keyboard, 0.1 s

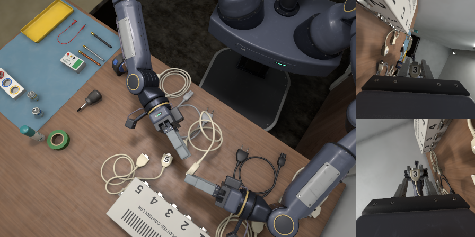R 17 629 134, 50 9 -86, 17 97 20, 43. L 33 638 73, -90 7 43, -16 -97 -18, 30. Camera 771, 0 94 34, 100 0 0

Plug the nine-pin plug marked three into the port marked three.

R> d3 s5 L> x9
